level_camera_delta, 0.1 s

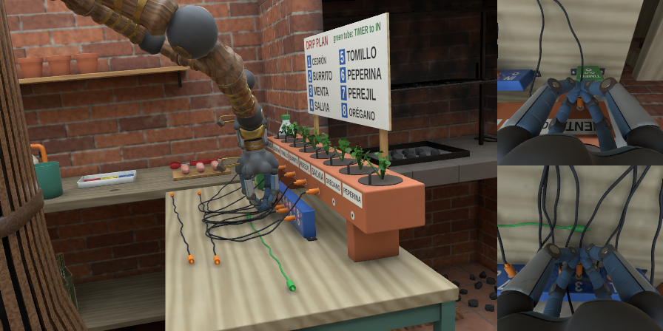R 8 400 1324, 5 100 1, 53 -4 85, 1, tips 0 -9 176, 9 1 176, 0 11 176, -10 -2 176. L -3 303 1655, 5 100 1, -81 4 58, 4, tips 0 13 178, 10 1 176, 2 -11 177, -10 2 176. Base. Camera 434, -2 20 98, 100 9 0

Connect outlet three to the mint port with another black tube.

R504500501500500498499t500523484i468499473m500466473r533502473 L504502501501500499496t500488493i487499492m498516490r514498491 B500500500
